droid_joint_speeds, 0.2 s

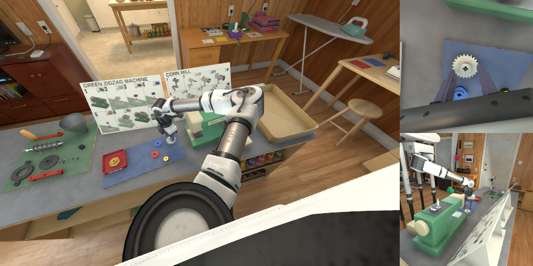R joints 49 97 -110 108 -90 69 -62, 710 17 47, 0 1 -100, -87 -49 0, 40. Torso joints 648. Base. Camera 241 -21 671, 57 -17 -80, -29 -96 0

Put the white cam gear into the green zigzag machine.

[-0.04, -0.09, -0.10, -0.08, -0.09, -0.07, -0.01, 0.63, 0.000, 0.000, 0.000, 0.00]
